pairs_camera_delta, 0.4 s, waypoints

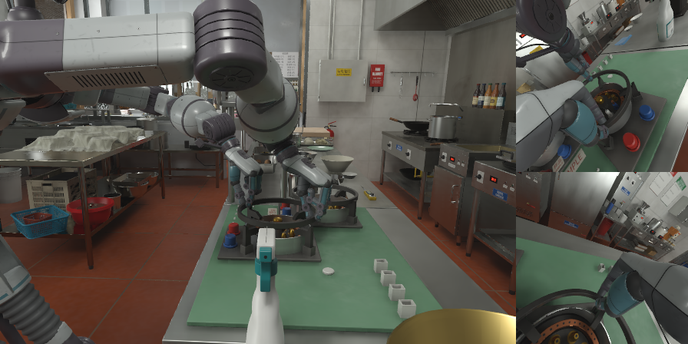R 155 117 1000, 1 98 21, 84 11 -53, 0, tips 22 47 153, 25 69 154, 9 56 79. L -36 90 1122, 1 98 20, -85 -10 52, 0, tips 21 -45 152, 25 -68 155, 9 -56 79. Camera 466, 1 -97 -22

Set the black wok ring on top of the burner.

R: position x=+0 y=+9 z=+1 rotation rx=+0.0 ry=-0.1 rz=+0.0 grip=+1 thumb thumb_x=+3 thumb_y=+24 thumb_z=-9 index index_x=+4 index_y=-21 index_z=-9 middle middle_x=+0 middle_y=-1 middle_z=+0 | L: position x=-1 y=+9 z=+2 rotation rx=+0.0 ry=+0.1 rz=+0.0 grip=+1 thumb thumb_x=+3 thumb_y=-22 thumb_z=-8 index index_x=+5 index_y=+25 index_z=-11 middle middle_x=+0 middle_y=+1 middle_z=+0
